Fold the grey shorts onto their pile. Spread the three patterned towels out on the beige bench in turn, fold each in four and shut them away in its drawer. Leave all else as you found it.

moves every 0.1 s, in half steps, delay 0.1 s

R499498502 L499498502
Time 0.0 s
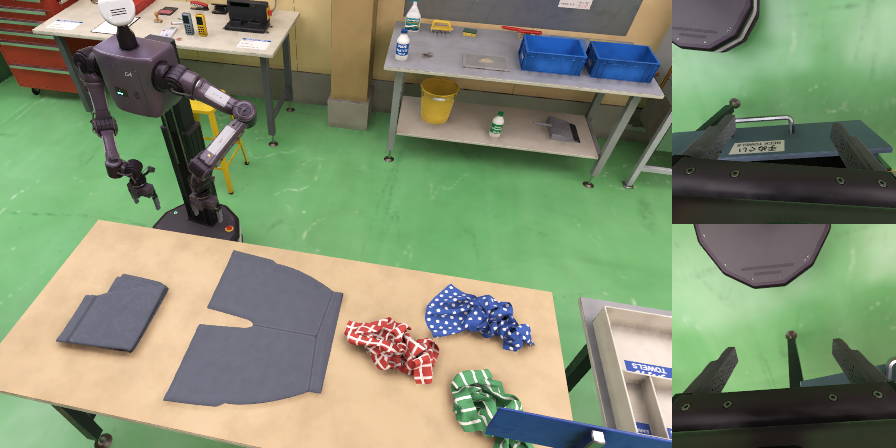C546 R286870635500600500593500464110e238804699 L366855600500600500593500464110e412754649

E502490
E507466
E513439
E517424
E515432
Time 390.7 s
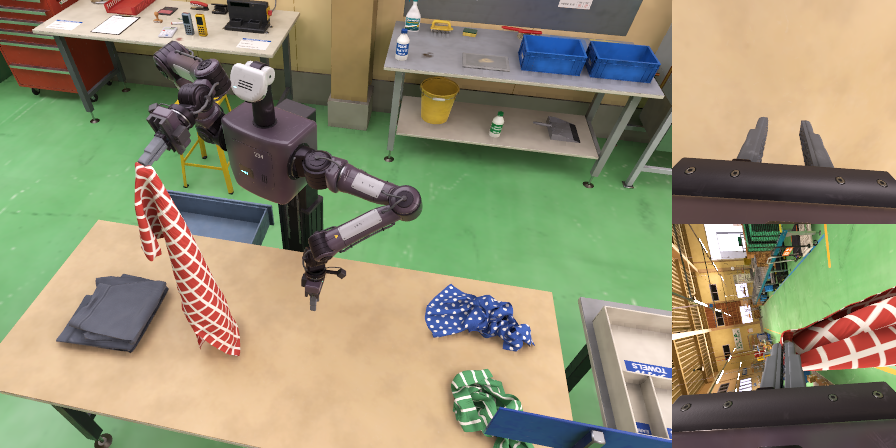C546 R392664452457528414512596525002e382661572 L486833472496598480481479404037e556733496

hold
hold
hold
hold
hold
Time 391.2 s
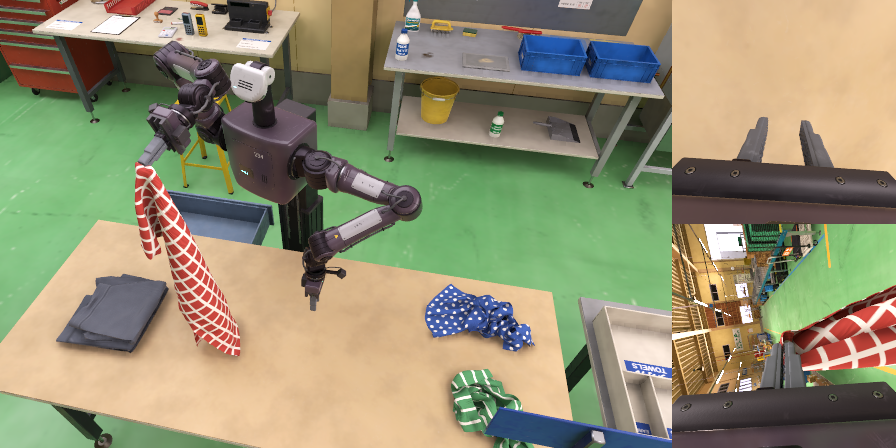C546 R392664452457528414512596525002e382661572 L486833472496598480481479404037e556733496

hold
hold
hold
hold
hold
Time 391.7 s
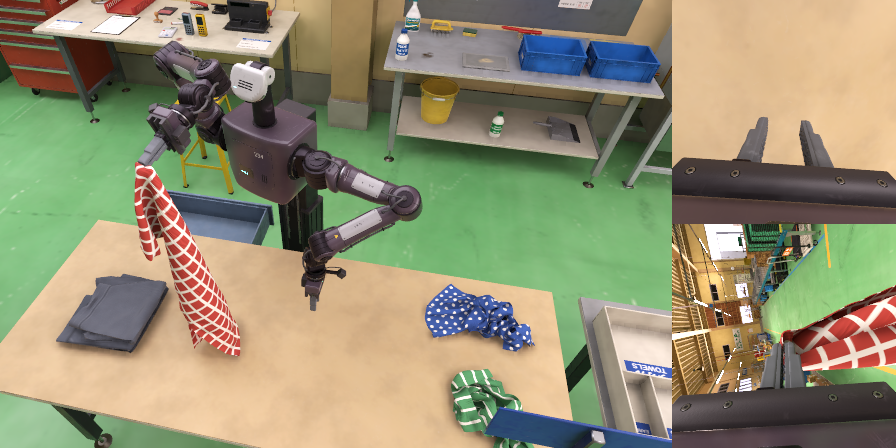C546 R392664452457528414512596525002e382661572 L486833472496598480481479404037e556733496

hold
hold
hold
hold
hold
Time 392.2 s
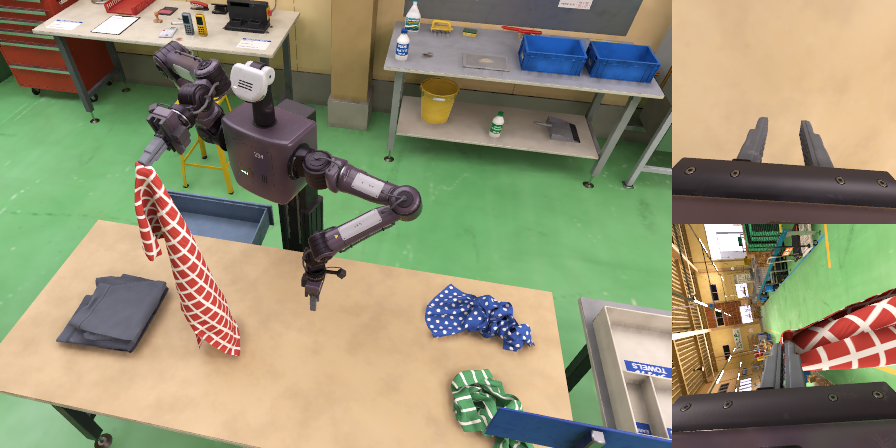C546 R392664452457528414512596525002e382661572 L486833472496598480481479404037e556733496

hold
hold
hold
hold
hold
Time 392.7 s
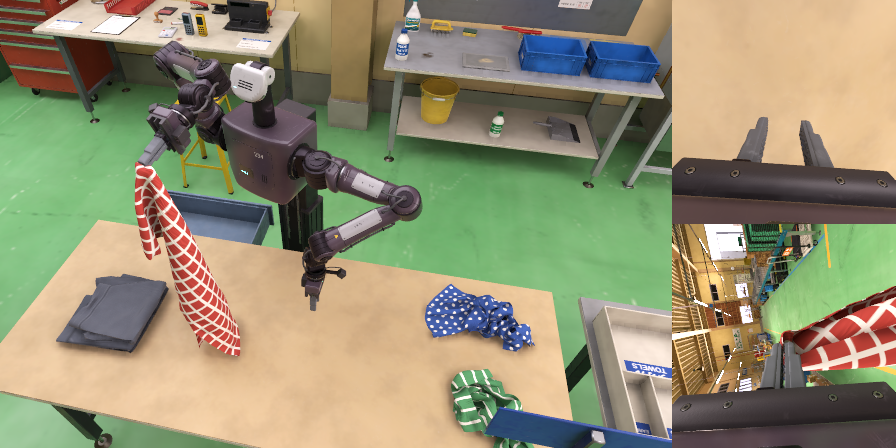C546 R392664452457528414512596525002e382661572 L486833472496598480481479404037e556733496

hold
hold
hold
hold
hold
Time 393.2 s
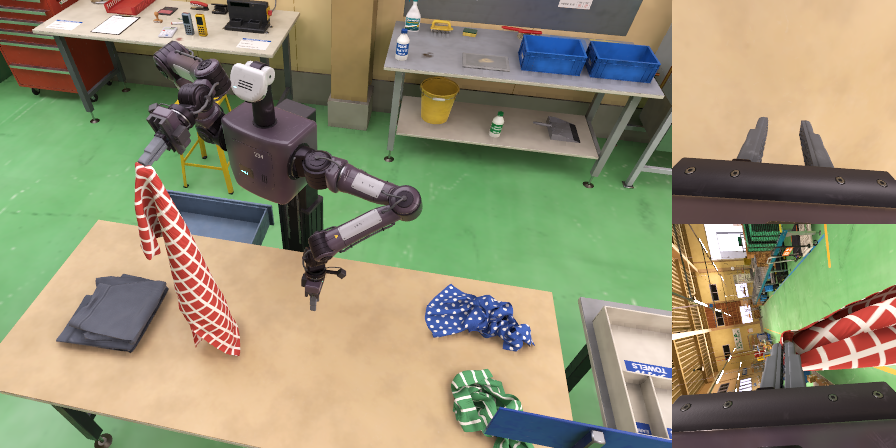C546 R392664452457528414512596525002e382661572 L486833472496598480481479404037e556733496

hold
hold
hold
hold
hold
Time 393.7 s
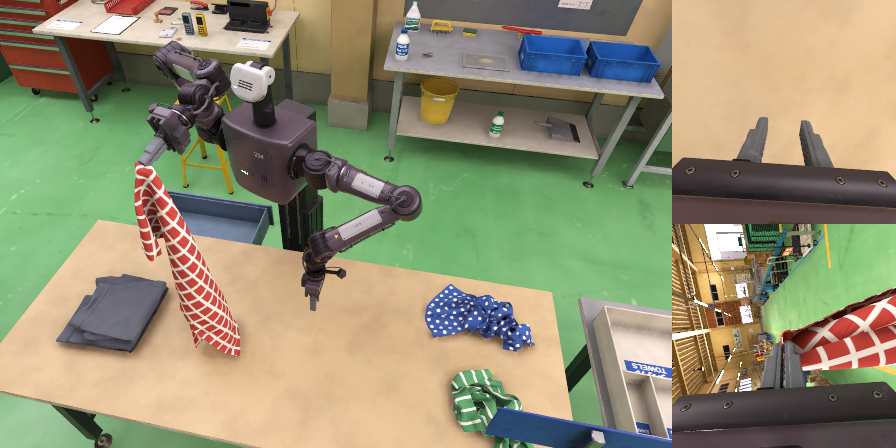C546 R392664452457528414512596525002e382661572 L486833472496598480481479404037e556733496

hold
hold
hold
hold
hold
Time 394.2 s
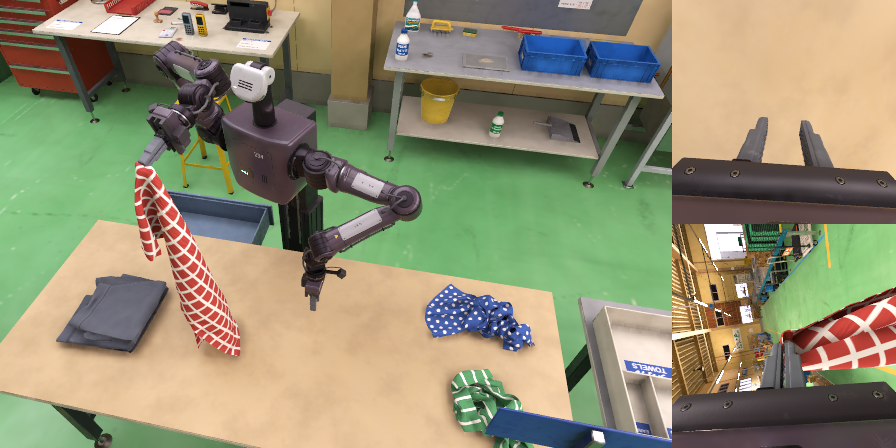C546 R392664452457528414512596525002e382661572 L486833472496598480481479404037e556733496

hold
hold
hold
hold
hold
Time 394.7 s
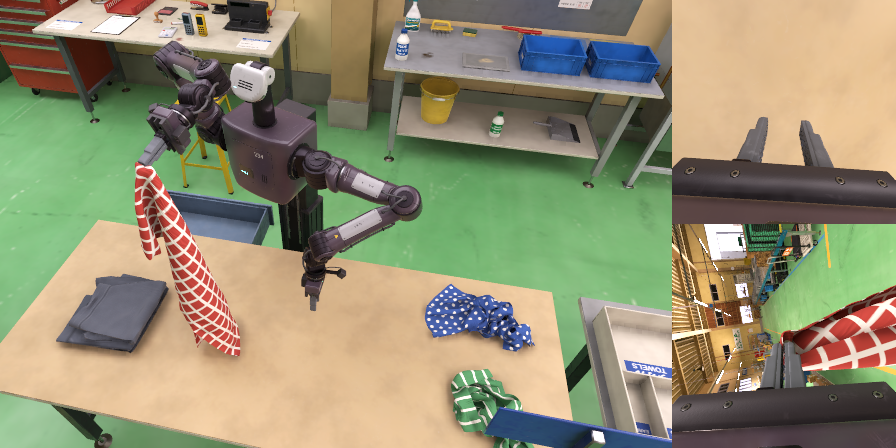C546 R392664452457528414512596525002e382661572 L486833472496598480481479404037e556733496

hold
R482478523500496500500
R465460538500494500500
R465462538499492498500e460504523
R478474525500492500500e466506510
R494492506500490500500
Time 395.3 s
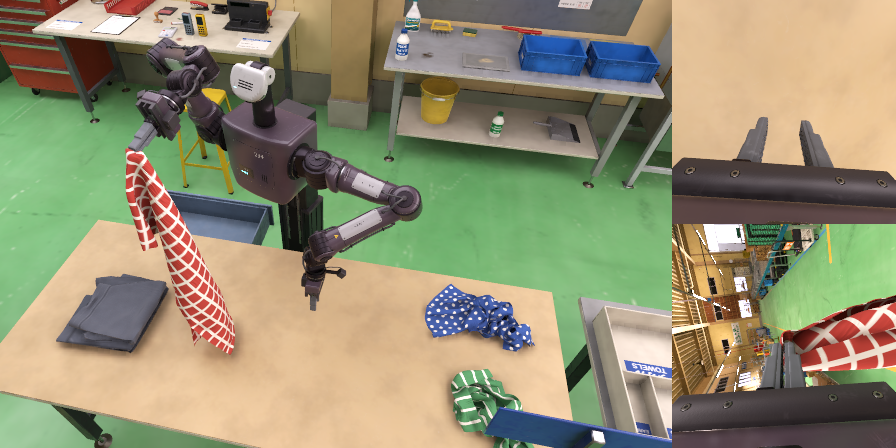C546 R386657459462528412511596526002e374661578 L486833472496598479480479404037e556733495

R511508488500486500500
R523518476502484499500e477514479
R524524471502484499500e476518466
R524530466502484499500
R527532464502484499500
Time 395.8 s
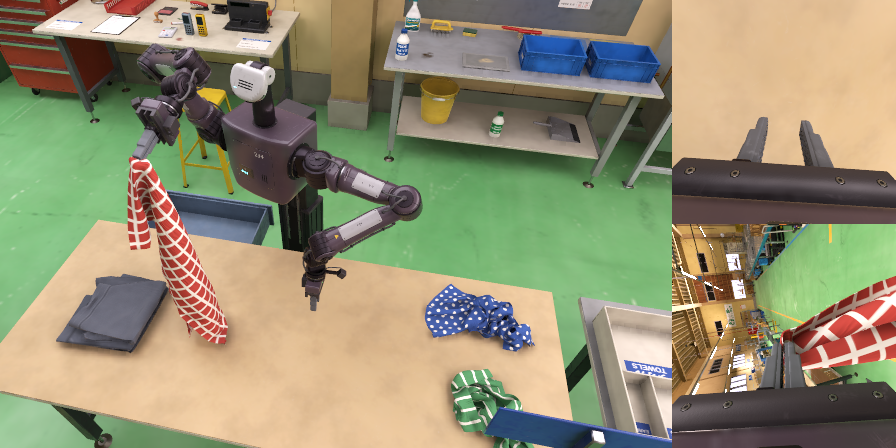C546 R391662452473530408508595529002e369664574 L486833472496598480481479404037e556733496

R530532465500484500500
R530532465500484500500
R527532469503484501500
R525532472503486501500
R523532473502486499500
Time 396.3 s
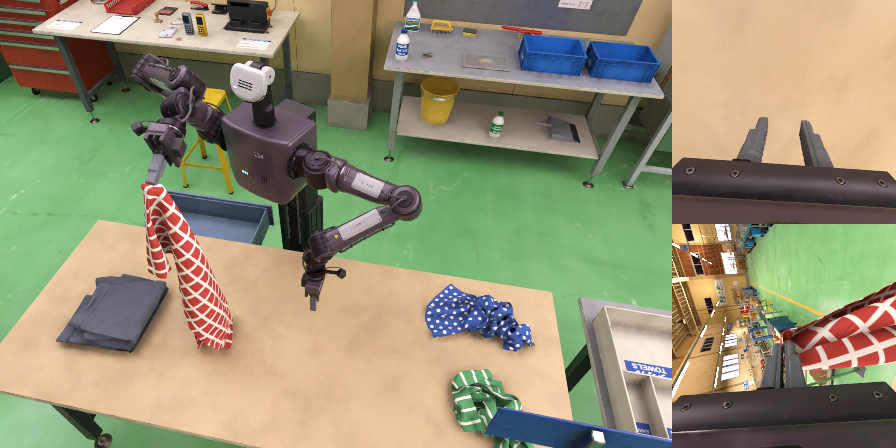C546 R399671442487532406504595532002e366668567 L486833472496598480481479404037e556733496

R523532473502486499500
R523532473503486501500
R525532472503486501500
R525532472503486501500e505514473
R525534472502486499500e505514473
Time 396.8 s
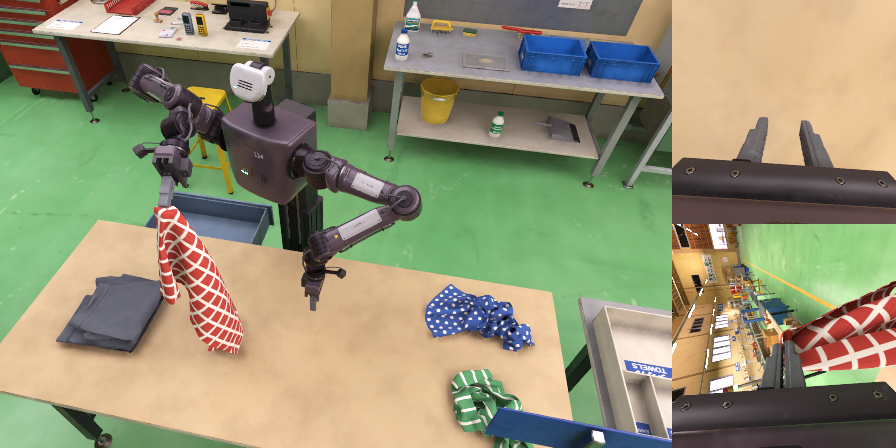C546 R406681433499535406500594535002e364672559 L486833472496598480481479404037e556733496

R526534474502486499500
R525536472503486501500
R523536473503486501500
R523534476502488499500
R516520488502492499500
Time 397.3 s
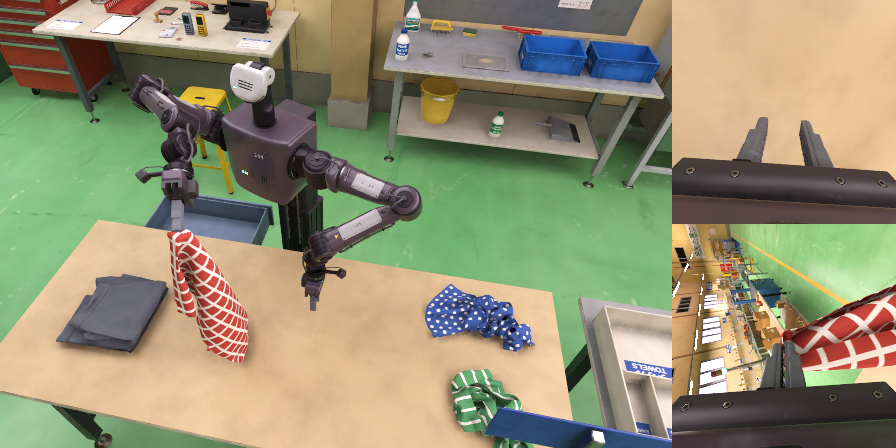C546 R413692424512538408495593537002e365676552 L486833472496598480481479404037e556733496

hold
hold
hold
hold
hold
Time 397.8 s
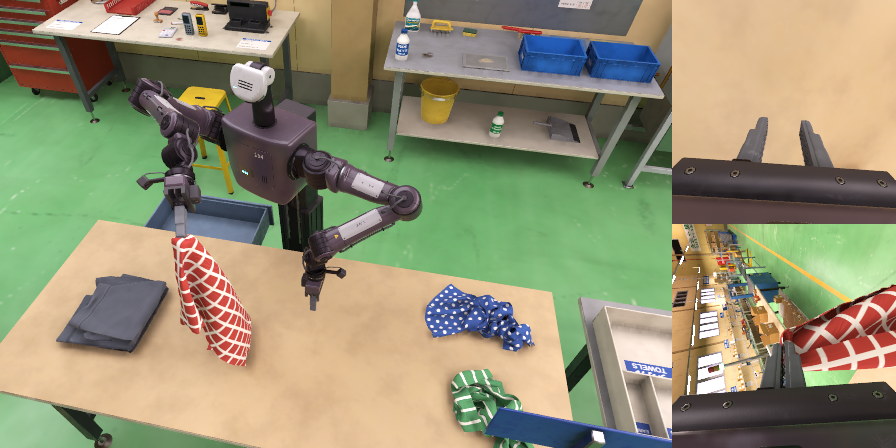C546 R414693423514538409494593537002e365678550 L486833472496598479481479404037e556733496

R498500501
hold
hold
hold
hold
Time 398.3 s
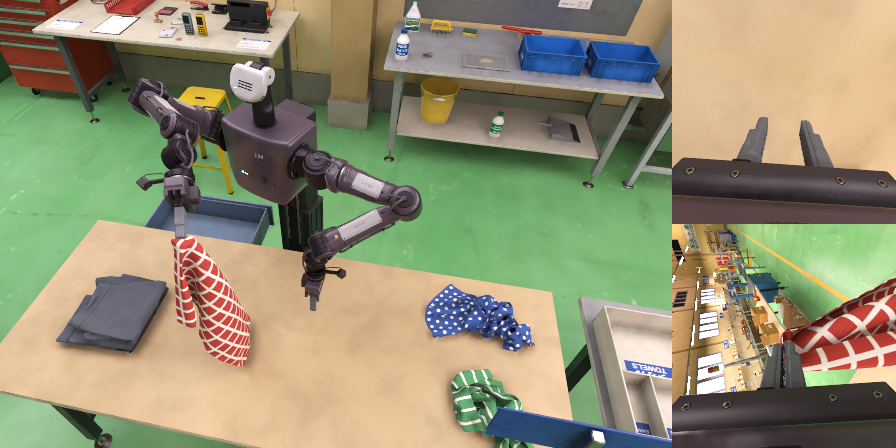C546 R414693422514538409494592538002e365678550 L486833472496598480481479404037e556733496

hold
hold
hold
hold
hold
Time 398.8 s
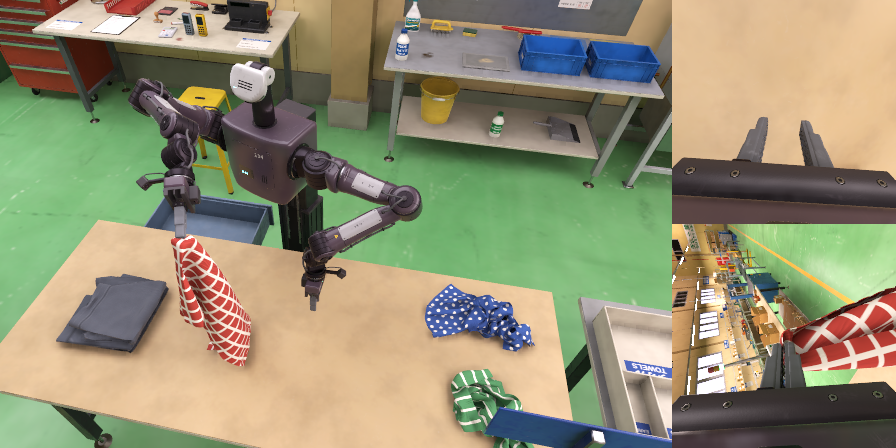C546 R414693422514538409494593538002e365678550 L486833472496598480481479404037e556733496

hold
hold
hold
hold
hold
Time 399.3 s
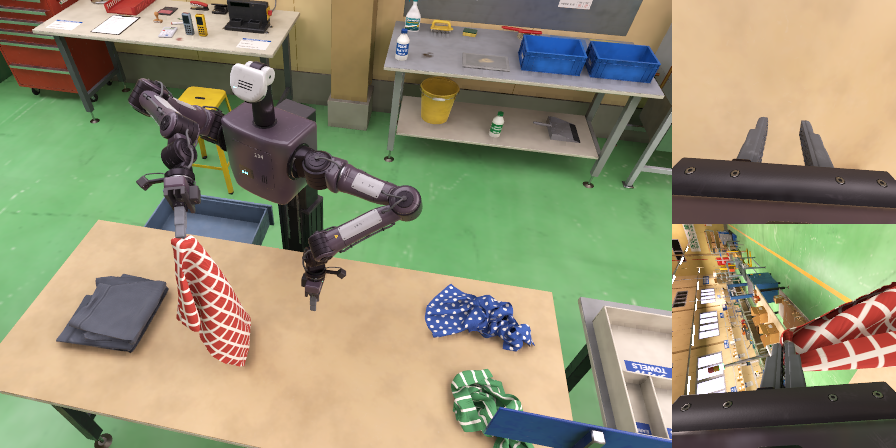C546 R414693422514538409494593538002e365678550 L486833472496598480481479404037e556733496

hold
hold
hold
hold
hold
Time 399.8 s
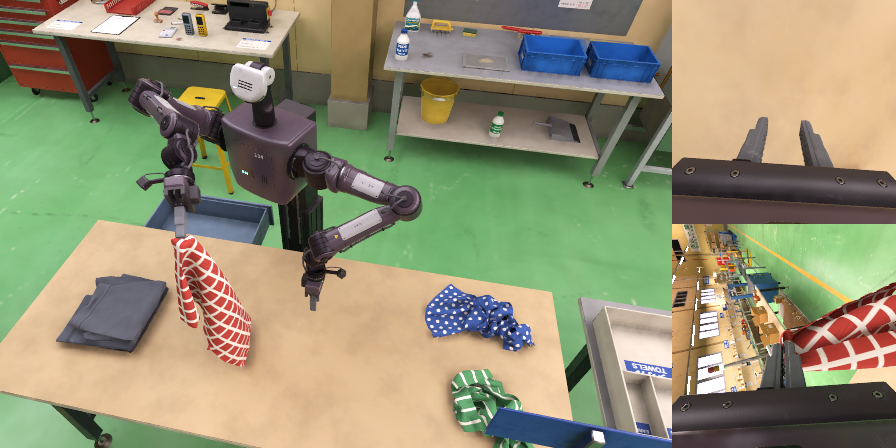C546 R414693422514538409494593538002e365678550 L486833472496598480481479404037e556733496

hold
hold
hold
hold
hold
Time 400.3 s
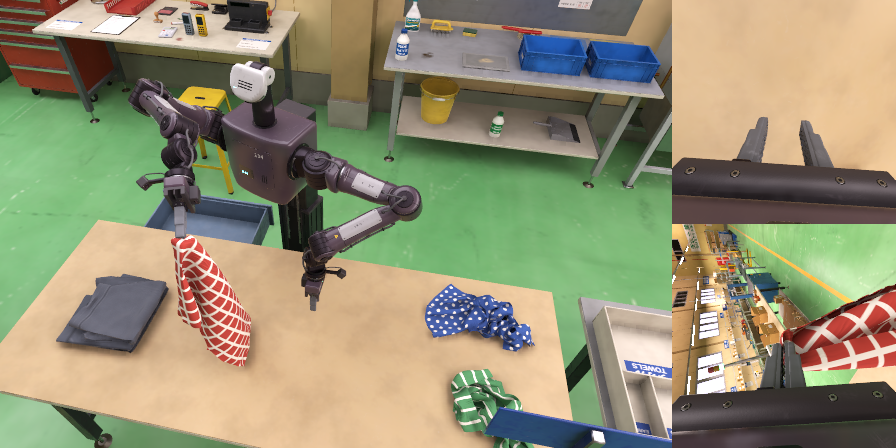C546 R414693422514538409494593538002e365678550 L486833472496598480481479404037e556733496

hold
hold
hold
hold
hold
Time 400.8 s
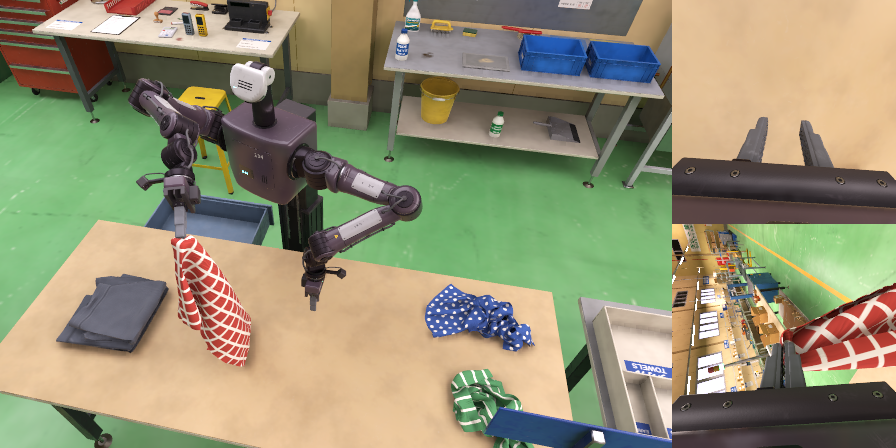C546 R414693422514538409494593538002e365678550 L486833472496598480481479404037e556733496

hold
hold
hold
hold
hold
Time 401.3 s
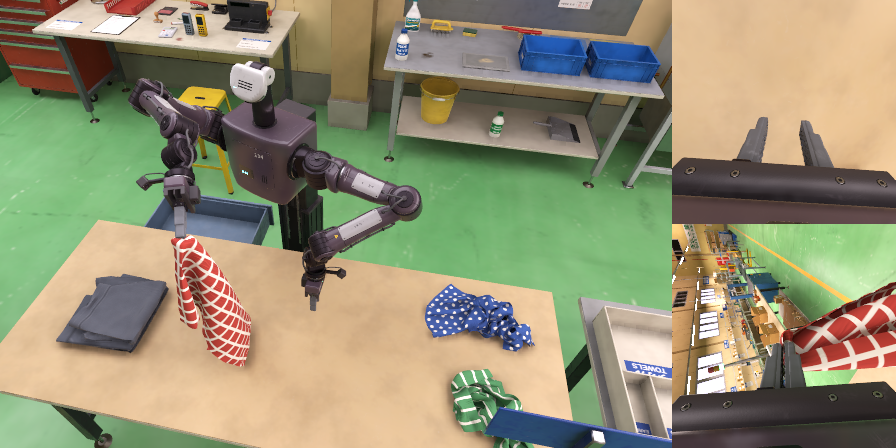C546 R414693422514538409494593538002e365678550 L486833472496598480481479404037e556733496

hold
hold
hold
hold
hold
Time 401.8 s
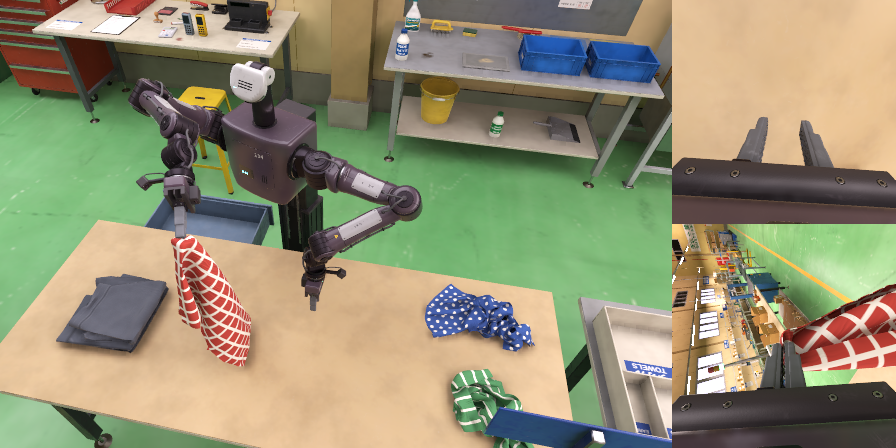C546 R414693422514538409494593538002e365678550 L486833472496598480481479404037e556733496

hold
hold
hold
hold
hold
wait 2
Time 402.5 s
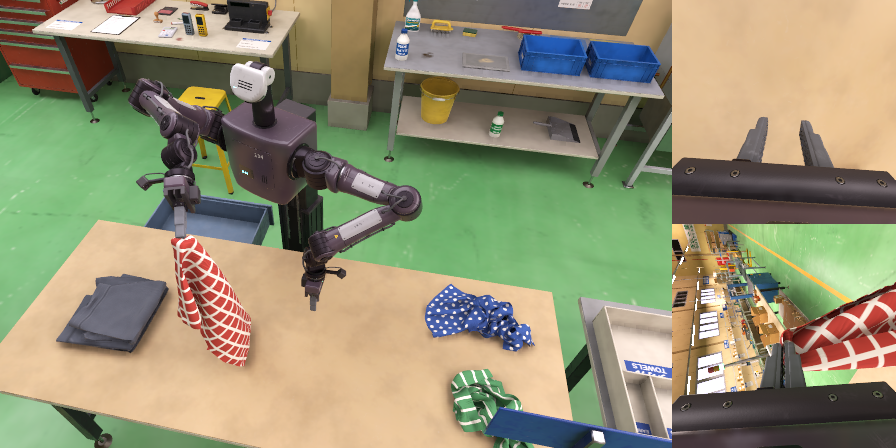C546 R414693422514538409494593538002e365678550 L486833472496598480481479404037e556733496

hold
hold
hold
L462494515502502499500
L422490526503504498500
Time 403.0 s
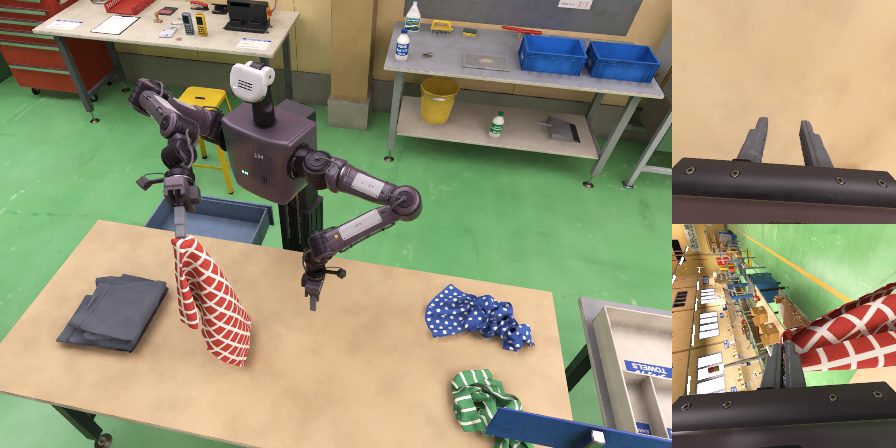C546 R414693422514538409494593538002e365678550 L486833472496598480481479404037e556733496

L407490525503504498500
L411492523503504498500e402516404
L412494522502504499500e393510416
L416494520502504499500
L417494519504504500500
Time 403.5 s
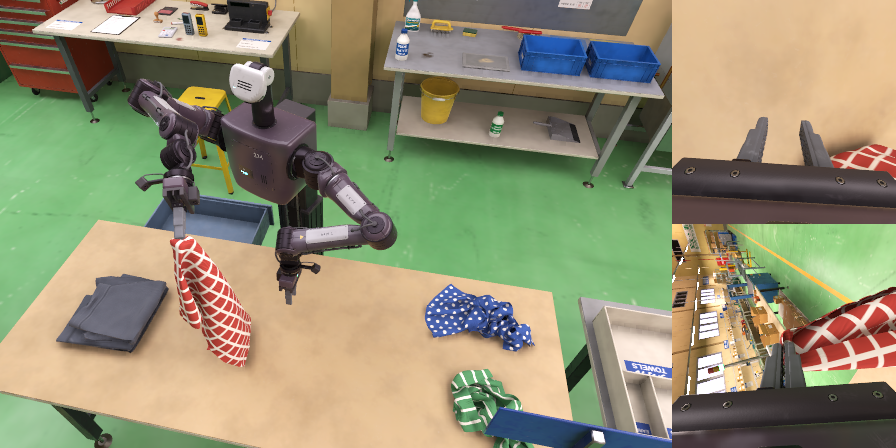C546 R414693422514538409495592538002e365678550 L460831478497598483476482404037e525739467

L419496518504504500500e394490456
L420496515503506498500e390472460
L420496512503504498500e394464470
R498498504 L421498510504500500500e405472484
L420500508506498499500e413490493
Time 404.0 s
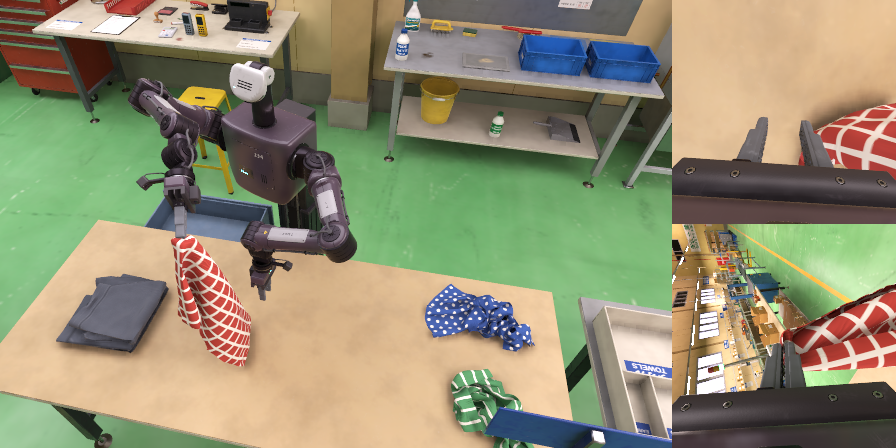C546 R414693422514538409494592538002e365678550 L438831481498599487472487405037e496733458

L418502509507496500500e420502501
L414504507507494500500
L414504502507494500500
L417504500507496500500
L425506493506496499500
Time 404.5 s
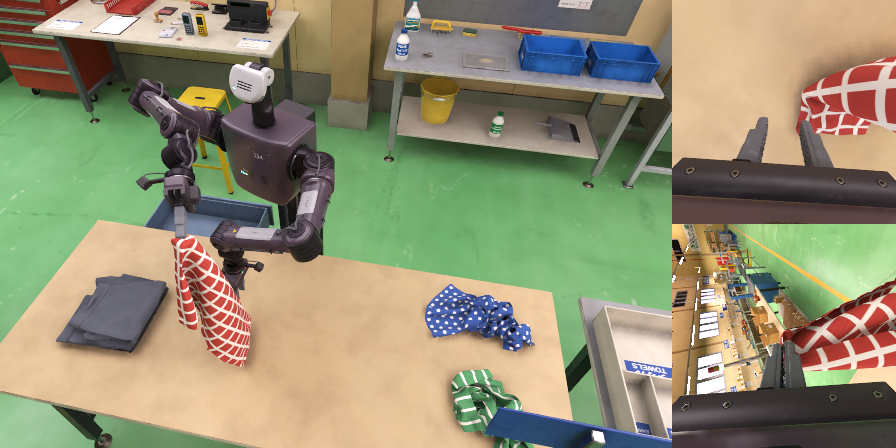C546 R414693422514538409494593538002e366678550 L417832482499600493476493403037e479734459

L433508488506494499500
L448508481507494500500
L463508471506496501500
L476510461503498501500
L484514456e483500506
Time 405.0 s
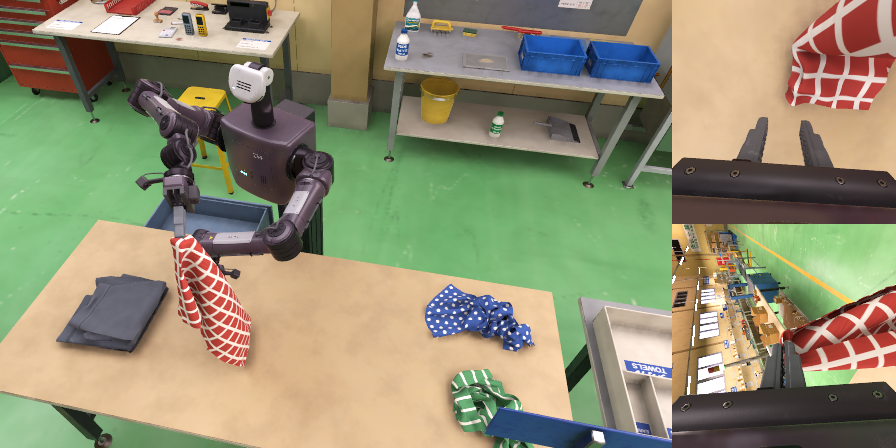C546 R414693422514538409495593538002e366678550 L401834477500600499481500402037e467737462

L487520449
L490524443
L497528436
L501530431
L509532424
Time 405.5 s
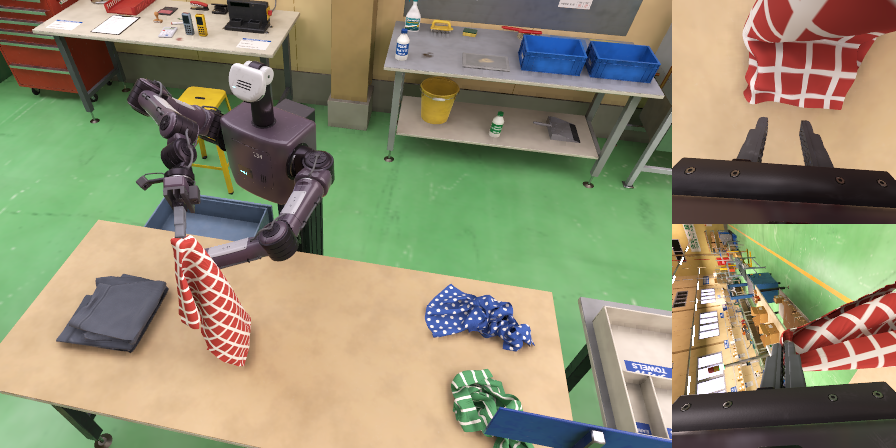C546 R414693422514538409495593538002e365678550 L397841459501600500481500402037e463740464

L517530426
L513516454
L506504487
hold
hold
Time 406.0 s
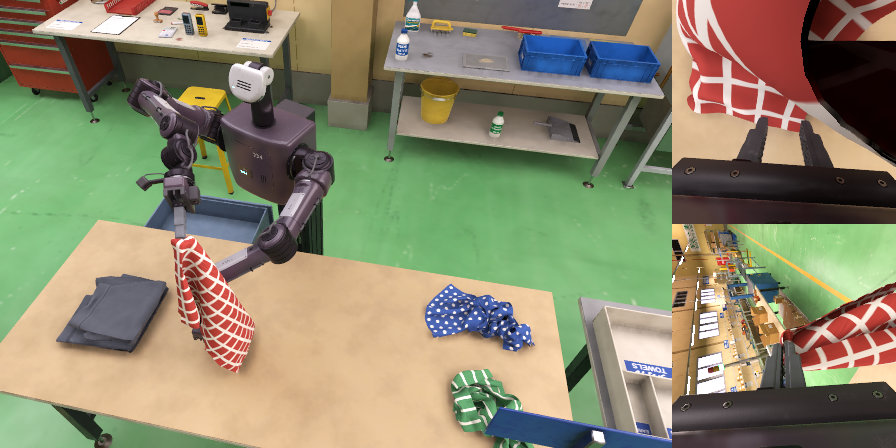C546 R414693422514538409494593538002e365677550 L400847446500600500481500402037e463742464

L499498503
hold
hold
hold
hold
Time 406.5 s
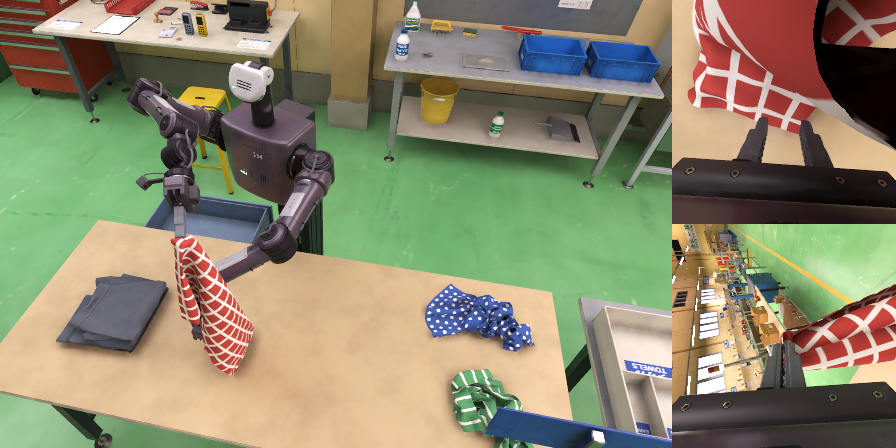C546 R414693422514538409494593538002e365677550 L399847446500600500481500402037e463742464

hold
hold
hold
hold
hold
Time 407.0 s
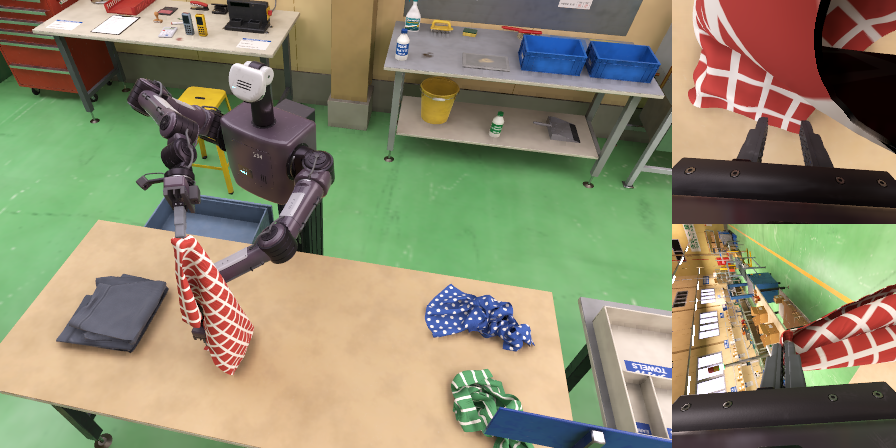C546 R414693422514538409494593538002e365677550 L399847446500600500481500402037e463742464

hold
hold
hold
hold
hold
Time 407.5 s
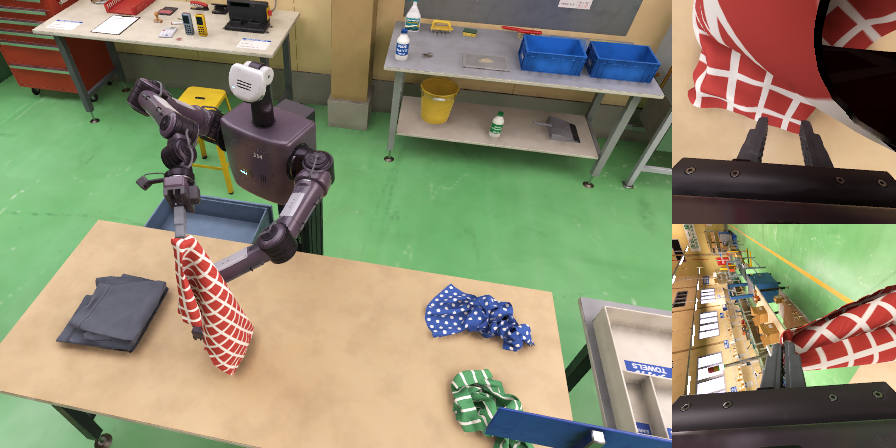C546 R414693422514538409494593538002e365677550 L399847446500600500481500402037e463742464

hold
hold
hold
hold
hold
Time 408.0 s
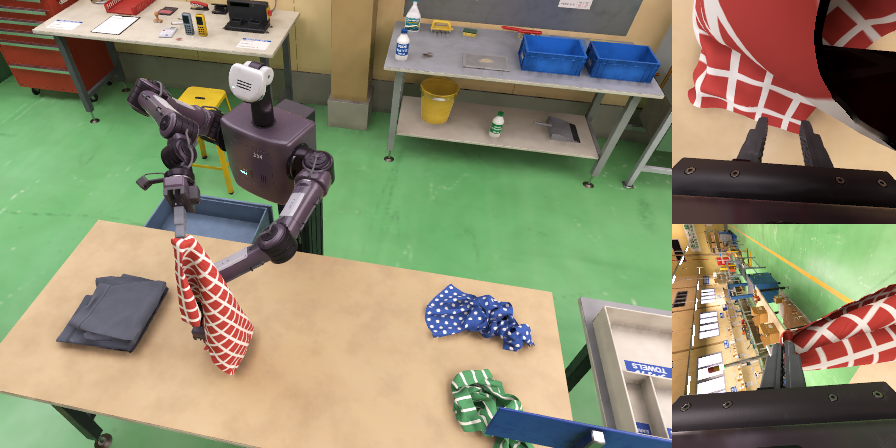C546 R414693422514538409494593538002e365677550 L399847446500600500481500402037e463742464

hold
hold
hold
hold
hold
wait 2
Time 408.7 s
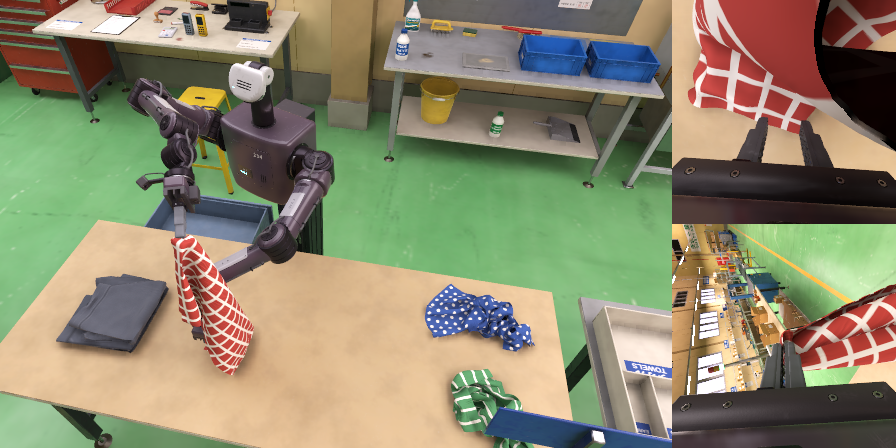C546 R414693422514538409494593538002e365677550 L399847446500600500481500402037e463742464

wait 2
L500512500500514500500
L499526498500526500500
L498528501500530500500
L500522500500530500500
L501516502500518500500
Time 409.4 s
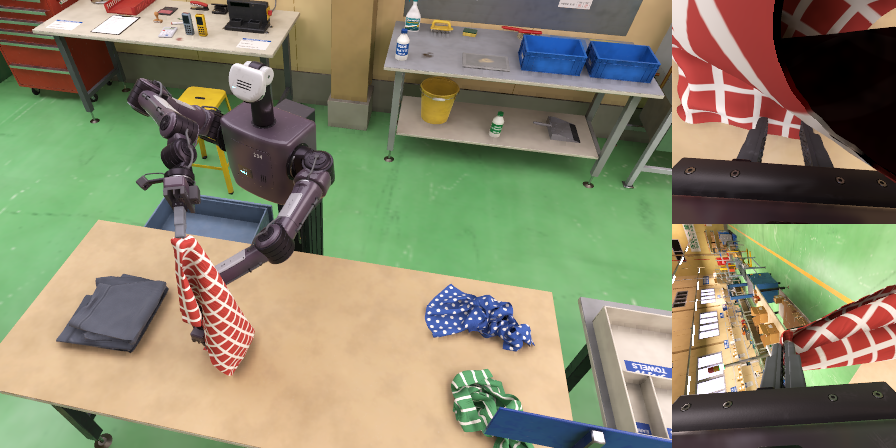C546 R414693422514538409494593538002e365677550 L399852446500600500463500407037e460744465

L500512504
L502508503
L501506502
hold
hold
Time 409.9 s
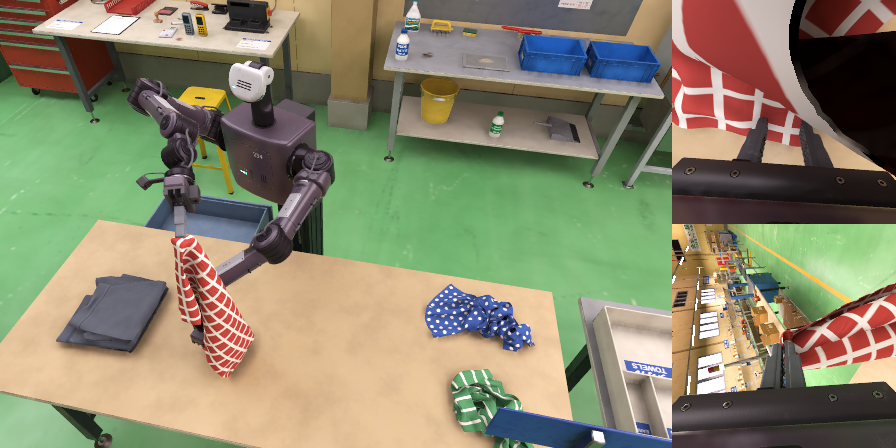C546 R414693423514538408494593537002e365677550 L399855446500600500459500409037e459746466

hold
hold
hold
hold
hold
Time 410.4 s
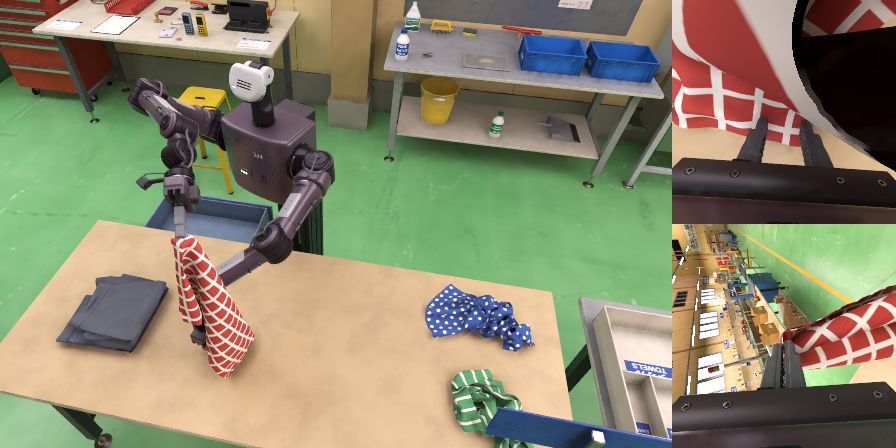C546 R414693422514538409494593538002e365678550 L399855446500600500459500409037e459746466

L502502503500500500497
hold
hold
L502502503500500500508
hold
L501502502500500500497
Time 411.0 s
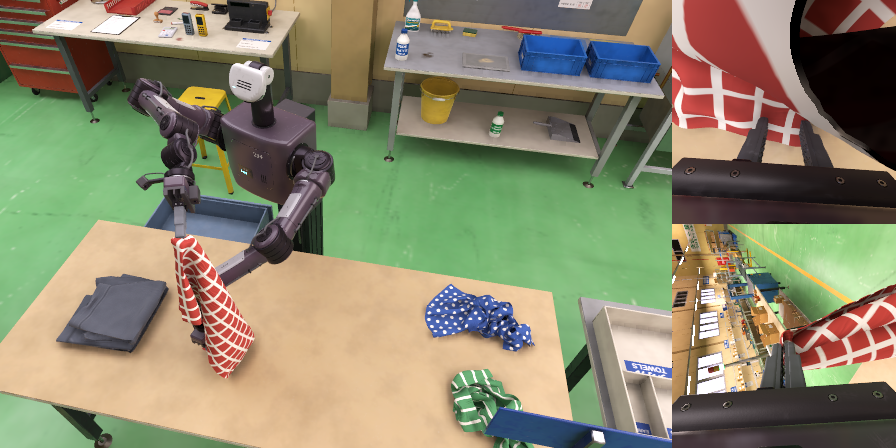C546 R414693422514538409494593538002e365678550 L399855446500600500458500409034e459746466

hold
hold
L502502503499500498508
L502502503499500498497
hold
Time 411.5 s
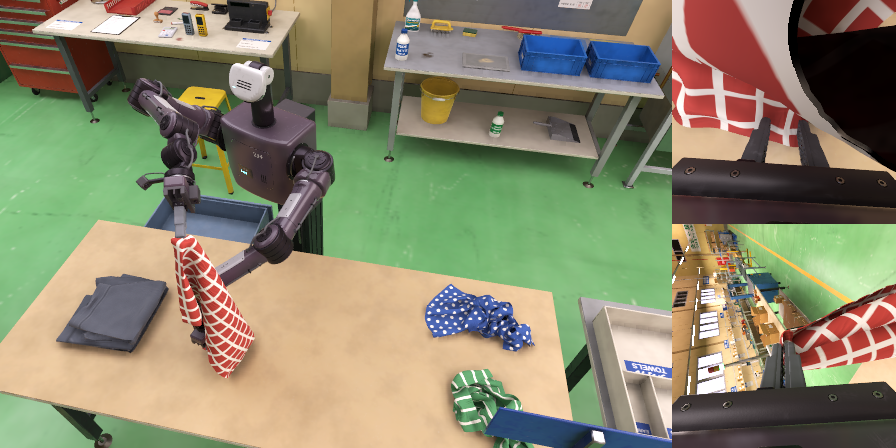C546 R414693422514538409494593538002e365678550 L399855446500600500458500409031e459746467

hold
L504502502500500500508
L504502502500500500497
hold
hold
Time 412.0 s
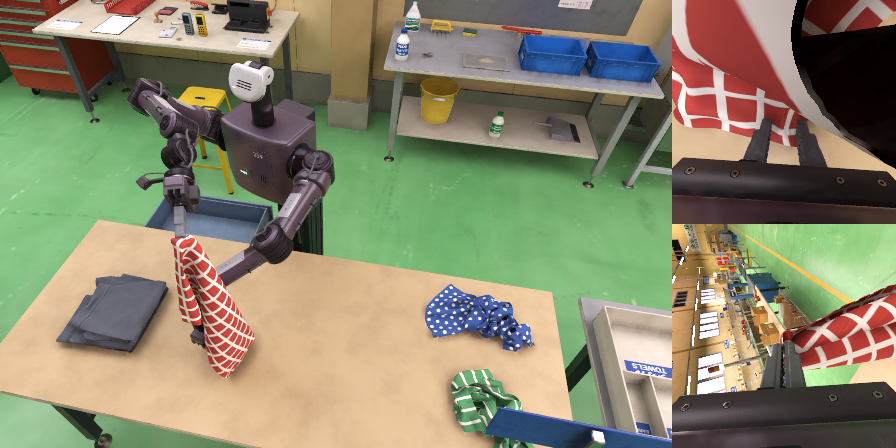C546 R414693422514538409494593537002e365678550 L399855446500600500458500409028e459746466

L502502503500500500496
hold
L502502503500498500497
hold
L502502503500500500497
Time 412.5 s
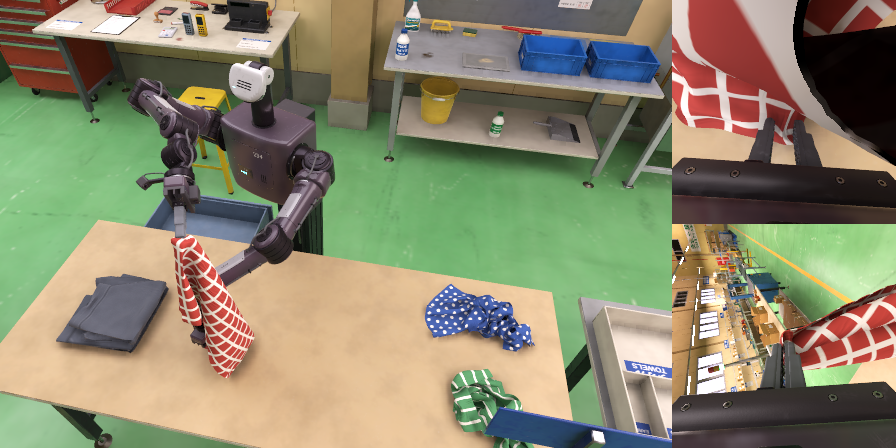C546 R414693422514538409494593538002e365678550 L399855446500600500459500409021e459746466

hold
L502502503500500500497
hold
L502502503500500500497
hold
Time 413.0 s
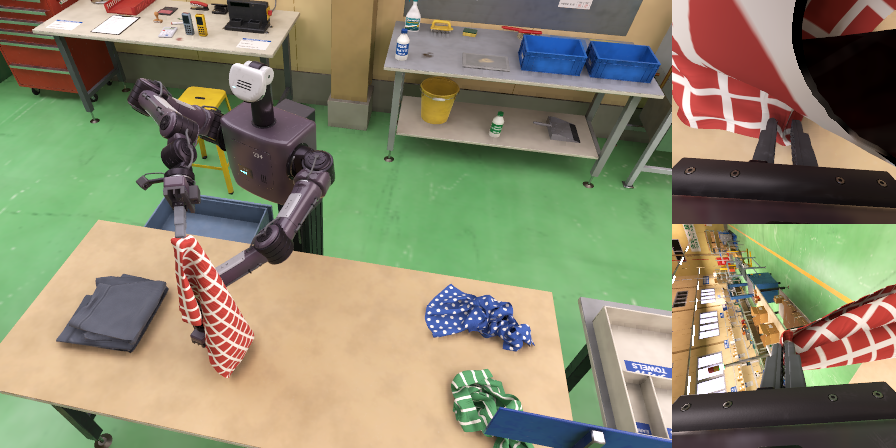C546 R414693422514538409494593538002e365678550 L399855446500600500458500409013e459746466

L502502503499500498497
hold
L502502503500500500497
hold
hold
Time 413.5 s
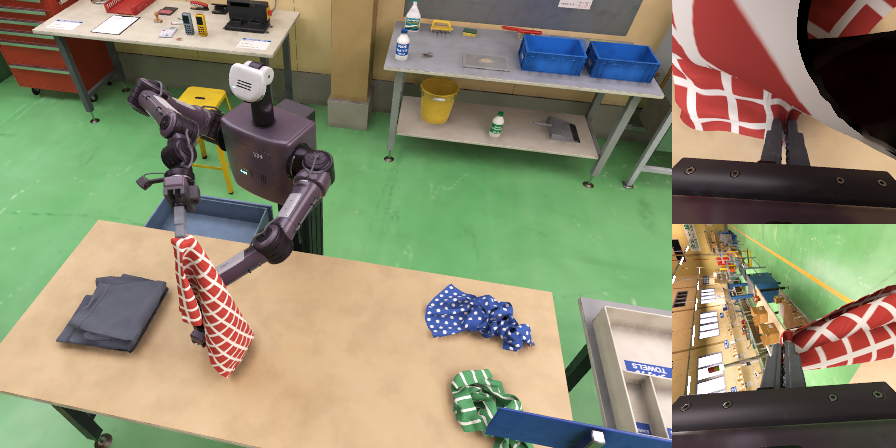C546 R414693422514538409494593537002e365678550 L399855446500600500458500409004e459746466

hold
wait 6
R476498503500510500500 L505480508500504500500e500480496
R450498503500520500500 L508456516500508500500e509464487
R440496507500522500500 L508444516500510500495e518468487
R438498511498524501500 L507446519500510500500e517472489
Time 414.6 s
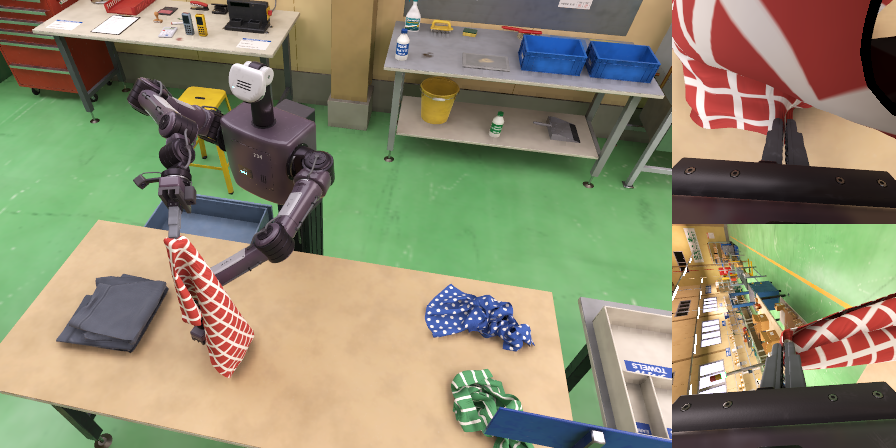C546 R407693422505538408498592538002e365677551 L400849447500600500454500411003e463740464

R438498511498524501500 L507448519500510500500e511470491
R439498512500522500500 L508448516500512500500
R439500515503520501500 L510450515502516499500
R437504516504518500500 L511452514501520497500
R436506519504518500500e493498507 L515452512499522498500
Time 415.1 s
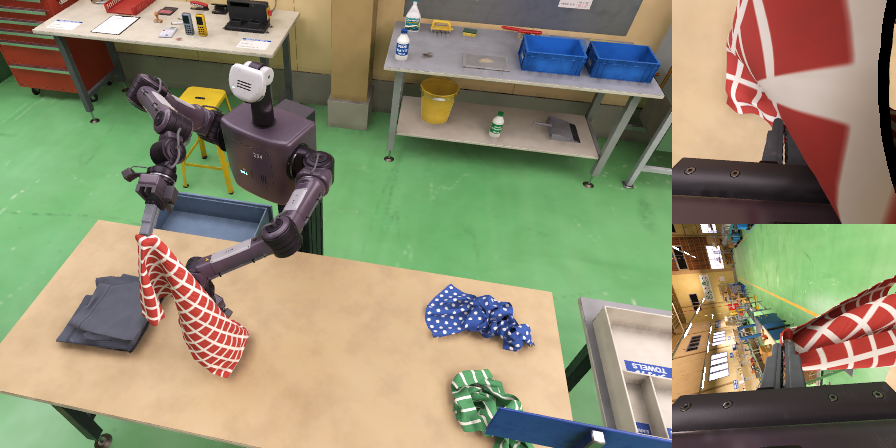C546 R390693425486539409505592538002e363676554 L402835451500600500443500418003e468731461

R436508522504518500500e492498510 L519452512500522500500
R437508523503516498500e488502507 L522454509500522500500
R437512523503516498500 L526456507500522500500
R435514524504518500500 L528456506500522500500
R438514525504518500500 L528458506500522500500
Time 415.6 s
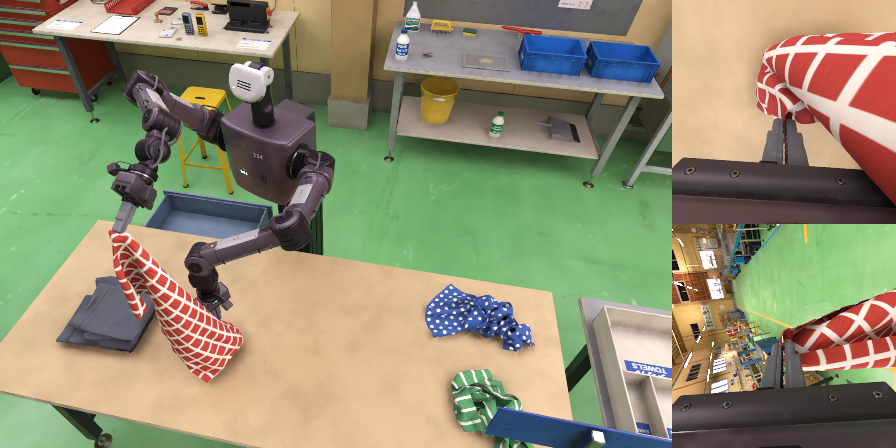C546 R374696429474542413512591540002e360676557 L407824453500600499429500430003e474723460

R461508517 L518474505500514500500
R489502509502502499500
hold
hold
hold
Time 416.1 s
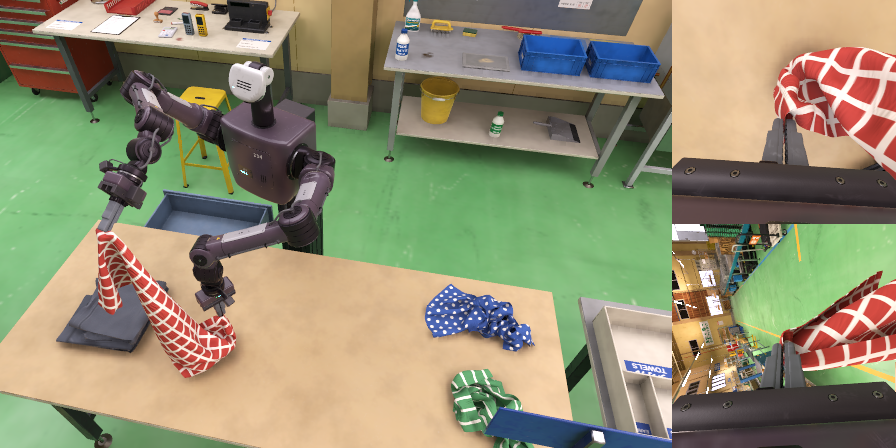C546 R365698432467544417516590541002e358676558 L411818454500600500422500438003e479720460

hold
hold
R503496505
hold
hold
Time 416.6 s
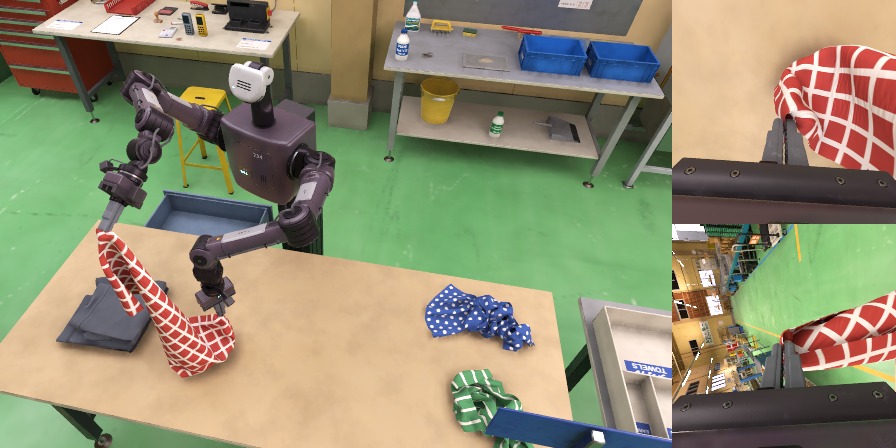C546 R365698432467544417516590541002e358676558 L411818454500600499422500438003e479720460

hold
hold
hold
hold
hold
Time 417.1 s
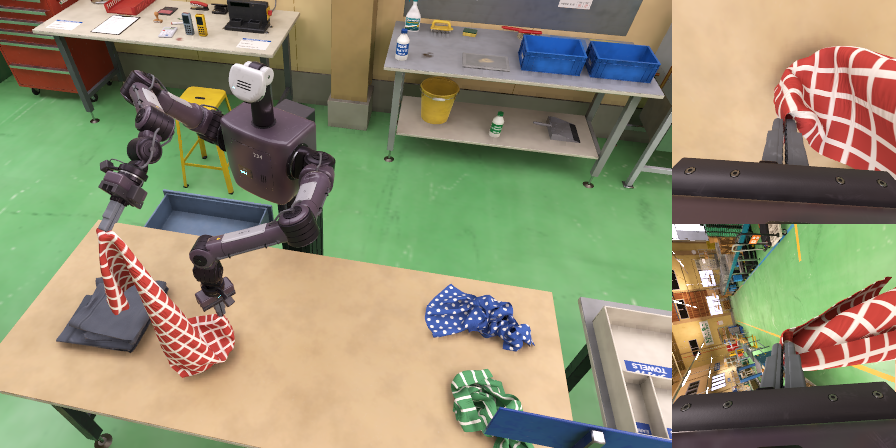C546 R365698432467544417516590541002e358676558 L411818454500600500422500438003e479720460

hold
hold
hold
hold
hold
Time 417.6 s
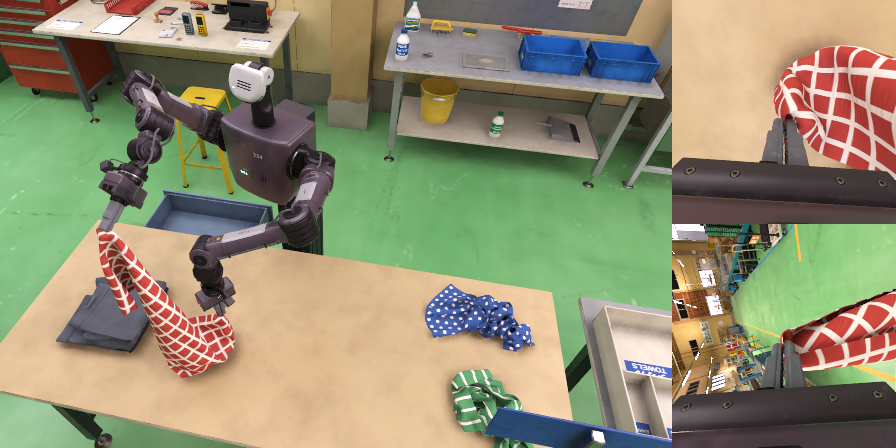C546 R366698432467544417516590541002e358676558 L411818454500600499422500438003e479720460

hold
hold
hold
hold
hold
